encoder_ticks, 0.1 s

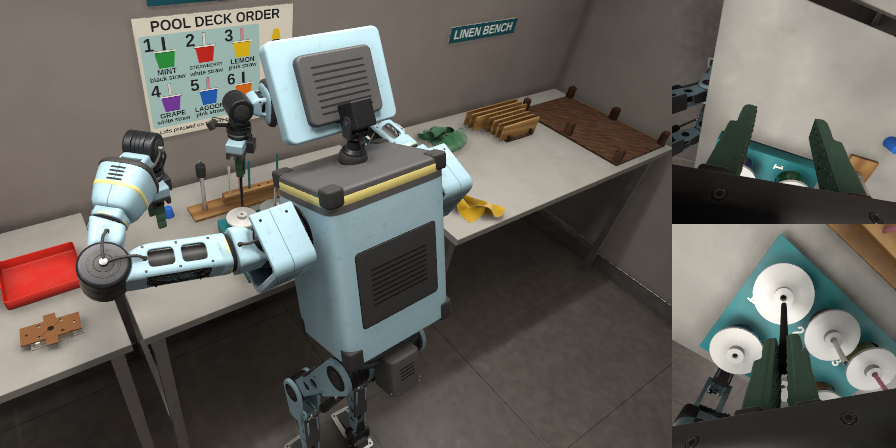R joints 131 -9 -93 72 111 -91 33, 428 127 255, 0 0 -100, 74 -68 0, 7. L joints 142 85 -97 124 -73 109 -44, 331 409 265, 0 0 -100, 100 6 0, 46. Torso joints 457. Base. Camera -671 648 1086, 59 -49 -64, -58 -81 9
3538,1947,993,2867,3313,1015,2424,7,3669,3013,950,3462,1221,3289,1544,46,457,0,0,2048

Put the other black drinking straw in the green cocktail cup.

3531,1946,989,2869,3307,1021,2425,0,3669,3013,950,3461,1221,3289,1544,46,457,0,0,2048
